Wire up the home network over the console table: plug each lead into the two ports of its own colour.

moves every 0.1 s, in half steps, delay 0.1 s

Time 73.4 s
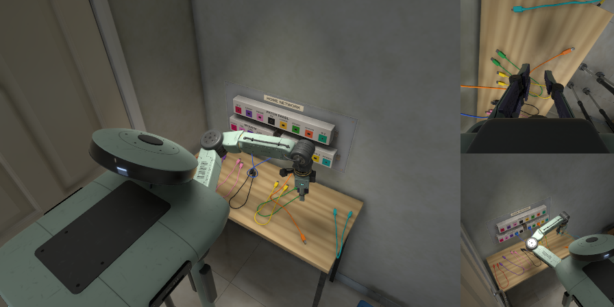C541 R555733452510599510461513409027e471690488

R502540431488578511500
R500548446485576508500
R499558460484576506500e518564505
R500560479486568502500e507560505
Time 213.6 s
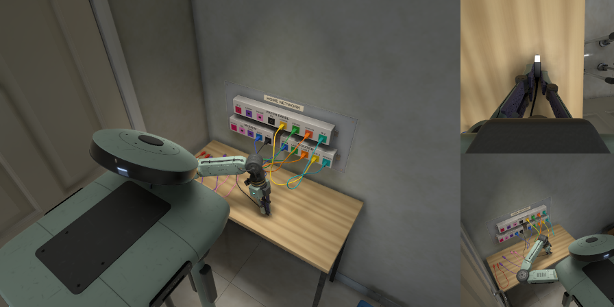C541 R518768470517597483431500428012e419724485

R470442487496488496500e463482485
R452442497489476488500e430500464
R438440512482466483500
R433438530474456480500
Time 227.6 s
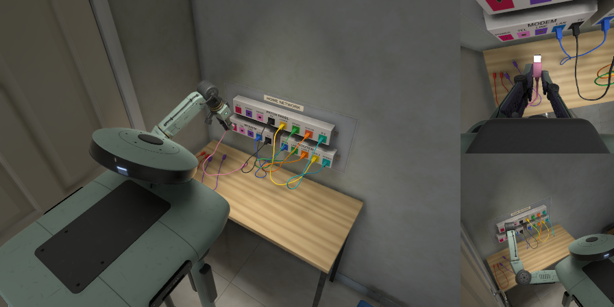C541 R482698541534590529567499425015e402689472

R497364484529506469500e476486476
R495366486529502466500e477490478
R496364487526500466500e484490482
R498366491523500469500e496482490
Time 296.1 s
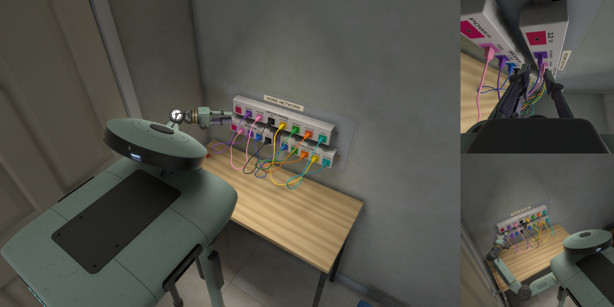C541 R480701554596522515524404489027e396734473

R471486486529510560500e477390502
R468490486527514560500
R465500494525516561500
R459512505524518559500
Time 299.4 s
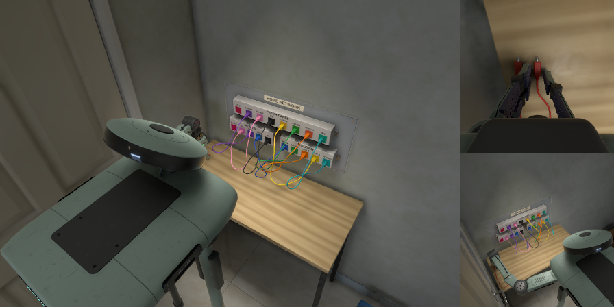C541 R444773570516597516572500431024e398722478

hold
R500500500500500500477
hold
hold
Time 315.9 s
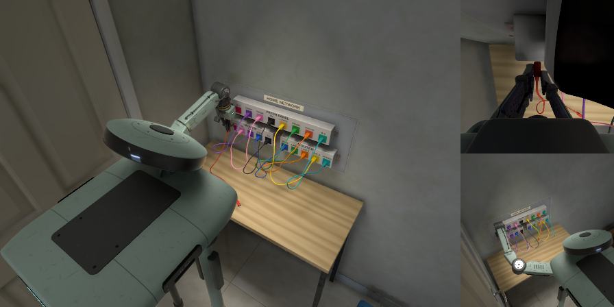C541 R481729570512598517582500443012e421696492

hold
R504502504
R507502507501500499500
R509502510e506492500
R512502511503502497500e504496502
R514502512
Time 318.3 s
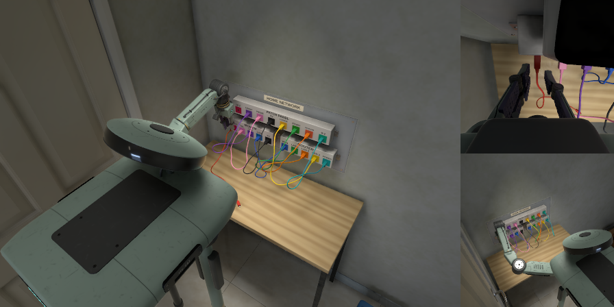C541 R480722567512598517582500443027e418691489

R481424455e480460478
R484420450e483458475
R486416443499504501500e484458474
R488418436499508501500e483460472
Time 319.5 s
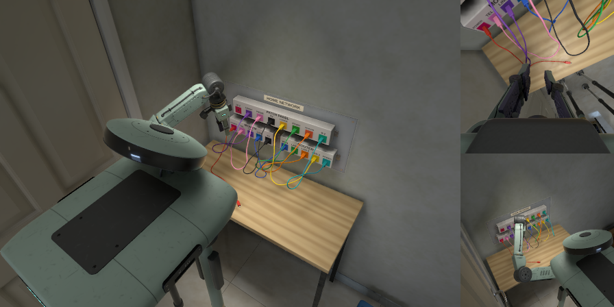C541 R480694512512598517528513405027e399677470

R521534392508570512500e481512488
R517554415505570512500e482522495
R512584444501570510500e480538499
R508608464498570510500e482544500
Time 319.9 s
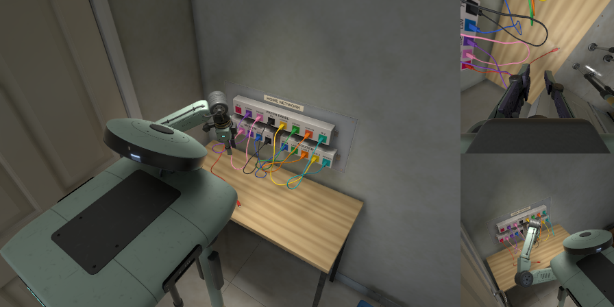C541 R484703490511598517476520405027e395681467

R505622482491570511500e485554511
R502624490485568511500e496572525
R500626492481568509500e505592536
R502624493477566507500e512598537
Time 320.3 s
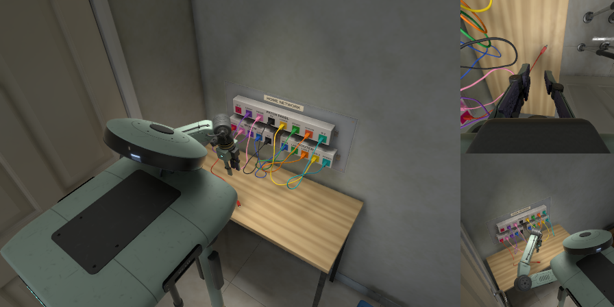C541 R485730486509599504430510429027e394697472

R503620497479560503500e514590528
R506612500484552501500e512582519
R508596506490538498500
R511578512496524498500
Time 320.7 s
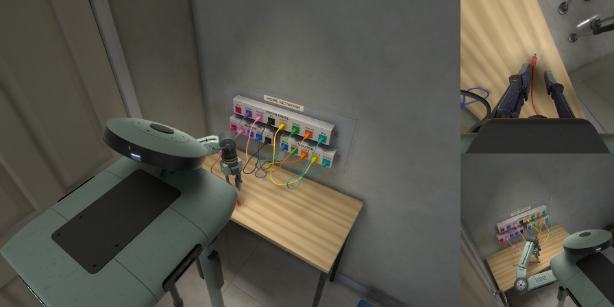C541 R486755486505599486407500464027e396715477

R509550513499512499500
R505526509
R504512504
R501504501
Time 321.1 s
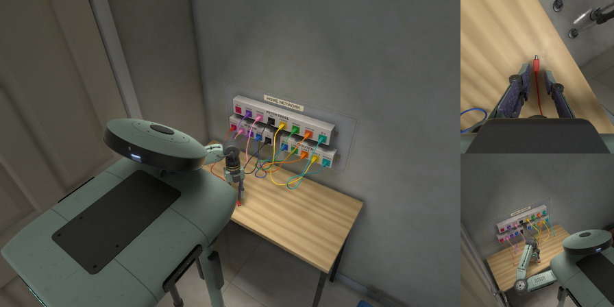C541 R488765488505599484404500472027e398720478

hold
hold
hold
R501510499500500500497e499500499
R500522497497500500496e497506497
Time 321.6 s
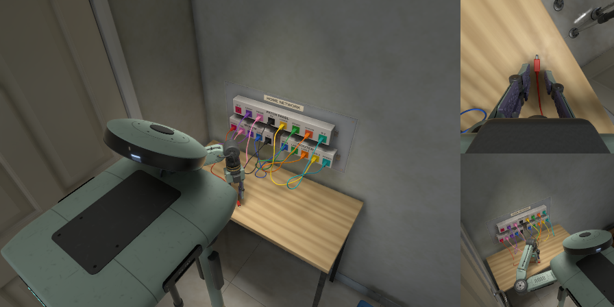C541 R488766488505599484404500471027e398720478

R500530497
R500532500
R500526500
R499518499
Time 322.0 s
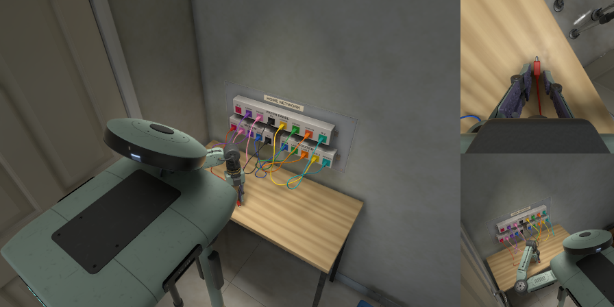C541 R488771488505598483404500471023e398723477

R500508500
hold
R500500500
R500500500500498500477
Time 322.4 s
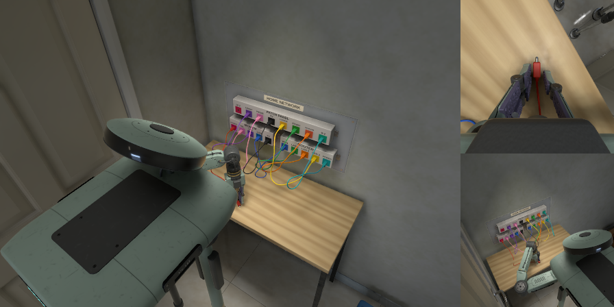C541 R488774488505598483404500471023e398724477

hold
hold
hold
hold
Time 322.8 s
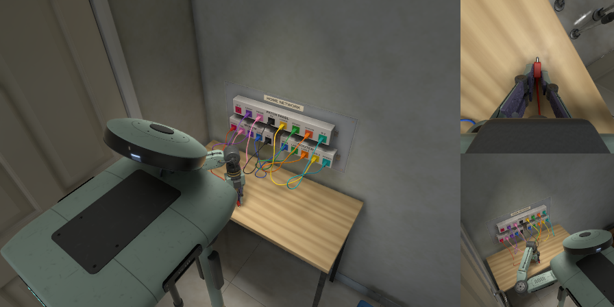C541 R488774488505598483404500471013e398724477

hold
hold
hold
hold
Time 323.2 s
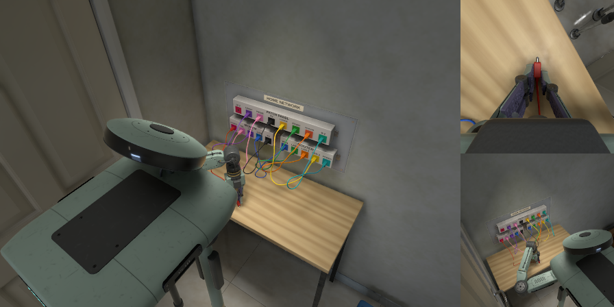C541 R488774488505598483404500471012e398724477

hold
R500492500
R500482500
R497466497
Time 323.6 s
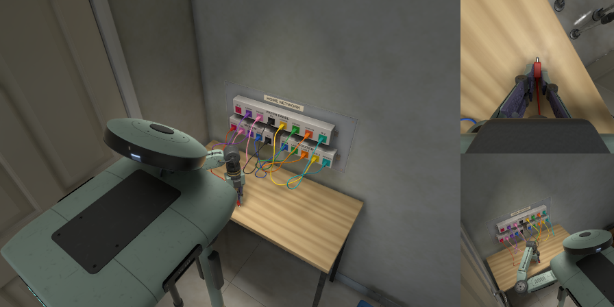C541 R488772488505598483404500471012e398723477

R492452497
R479440500499492501500e482462489
R464436508500480503500e470432476
R442434522504466504500e456416454
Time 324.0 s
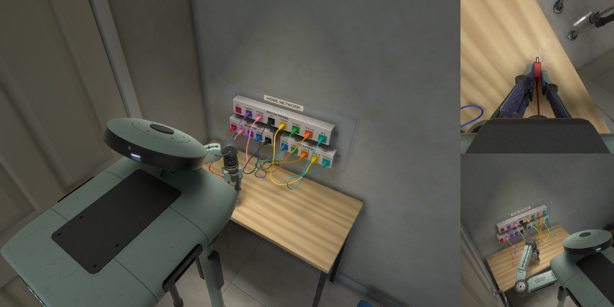C541 R485761488505598483406499466012e396719476

R427436539507452505500e452432441
R421432550510442505500e454450437
R425426554513438502500e460454437
R436414549520436498500e464452436
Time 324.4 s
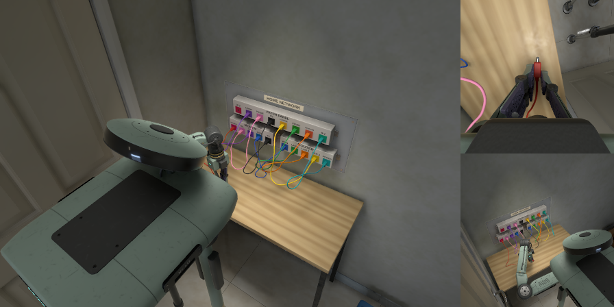C541 R467744498508599494429501430012e384702461

R450406540523436496500e473450440
R460394533520436493500e483442445
R466388528513438491500e491440454
R469384525506438489500e503434465
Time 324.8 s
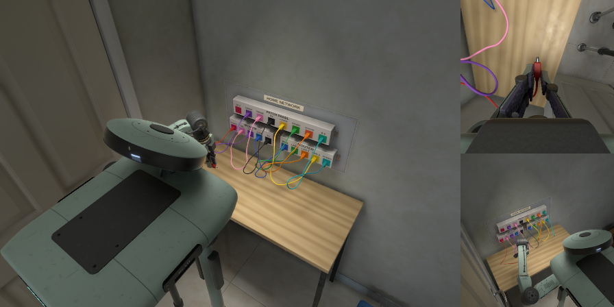C541 R458722505511599513470516406012e380690449

R470384524501436489500e511432474
R477390531495436491500e522436494
R488404540492436491500e534454529
R511428557488436492500e545468559
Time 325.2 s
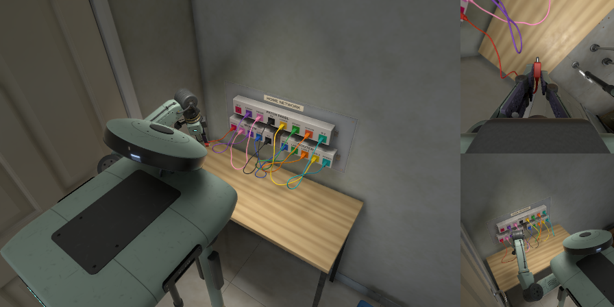C541 R453698512512598516519514403012e384677448

R533454573488436492500e558486585
R556478589489434494500e572496602
R570498599490438495500e583496598
R574504600495444497500e586494587
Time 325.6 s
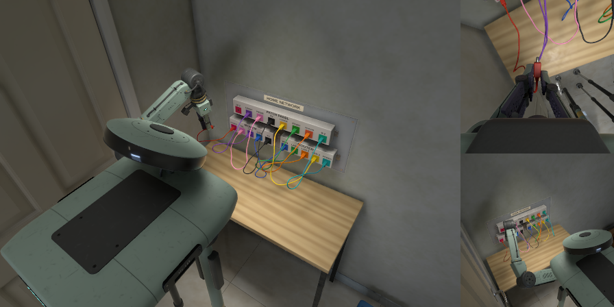C541 R463691530511599512562503422012e399674468

R569508592497452497500e581492567
R562514584500464497500e575494554
R554518575501478499500e567498545
R549522566e560504540
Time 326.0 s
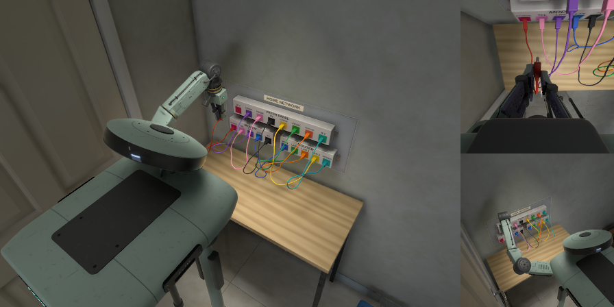C541 R476693548509599512581500442012e416673481

R545524559e557508537
R540524553e552510531
R534520547e548508527
R525516534
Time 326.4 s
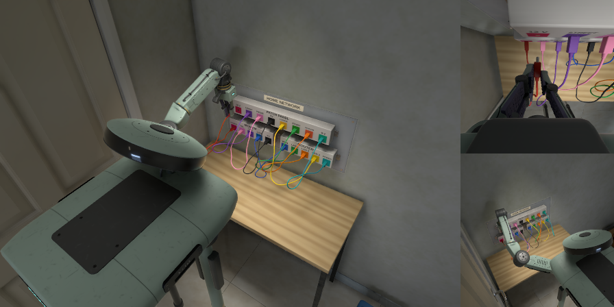C541 R484697560509599513582500442012e428674487

R516510521500500500500
hold
R503502503
hold
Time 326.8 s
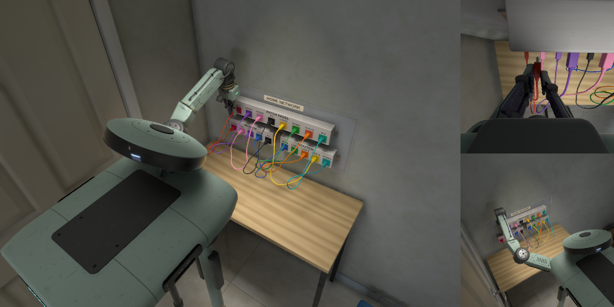C541 R486699562509599513582500442012e431675489

hold
hold
R504502504
R508502509500498500500
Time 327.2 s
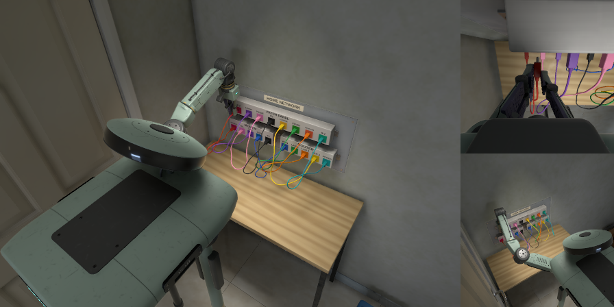C541 R487699563509599513582500442012e432675489

R512502513
R511500512
R505500509
hold
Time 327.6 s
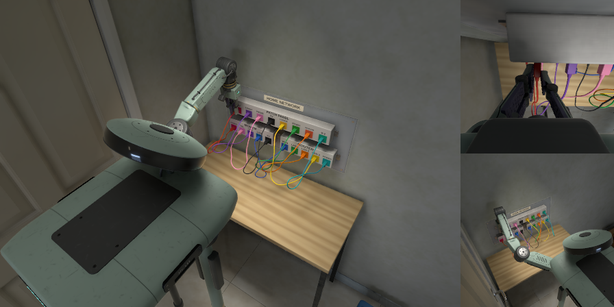C541 R488699565508599512582500443012e435675491

hold
hold
R504502504501500499500
R507502507
R509504510
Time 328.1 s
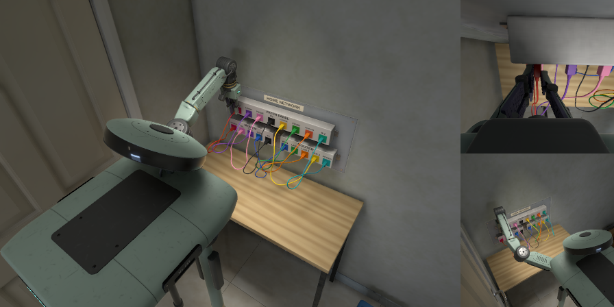C541 R489699565509599513582500443012e435675491

R512504513504500499500
R515504514
R514506512503500497500
R515506514
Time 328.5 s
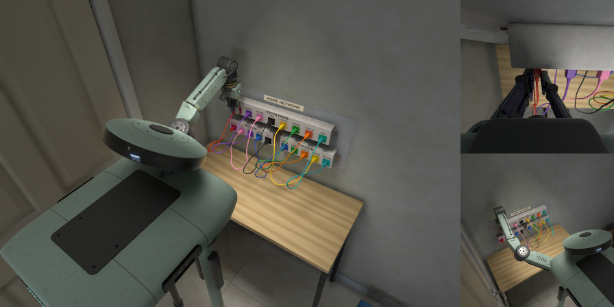C541 R489699566508599513583500444012e437676491

R515506514504502496500
hold
hold
R505502506501500499500
R500500500500500500515
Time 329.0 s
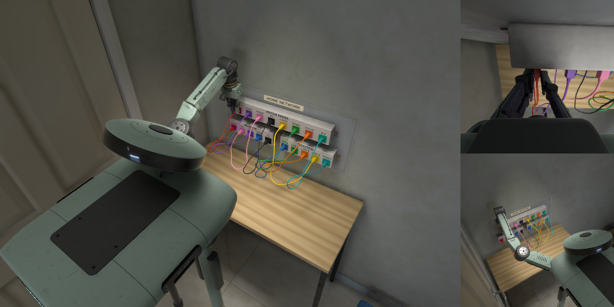C541 R489699566509599513583500444012e437676491

R499500499
hold
hold
hold
